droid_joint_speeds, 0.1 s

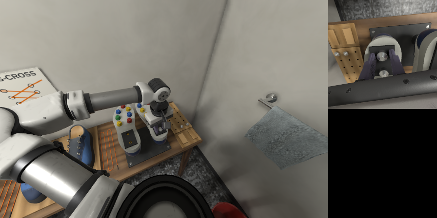R joints -75 108 84 135 72 81 -95, 570 26 176, 0 0 -100, -57 82 0, 30. Torso joints 659. Base. Camera 251 2 639, 70 1 -72, 2 -100 0

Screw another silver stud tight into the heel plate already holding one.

[0.01, 0.02, 0.02, 0.00, 0.00, 0.00, -0.43, 0.73, -0.002, 0.000, 0.000, 0.00]
